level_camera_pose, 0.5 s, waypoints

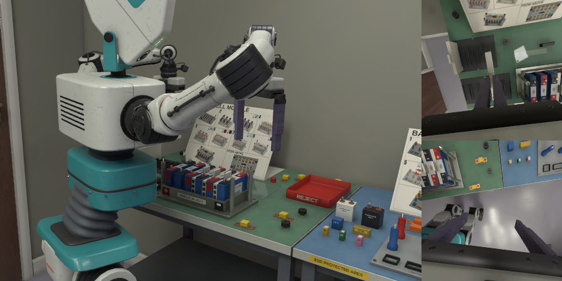R 125 270 1105, 0 100 0, 61 0 -79, 128. L -160 341 1734, 0 100 1, 82 1 -58, 7. Base. Camera 1399, 1 24 97, 100 -3 0
R531568526500600500561500421128 L460585683500600501582501442007 B500500500

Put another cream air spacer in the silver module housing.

L482582638500600500582500442001
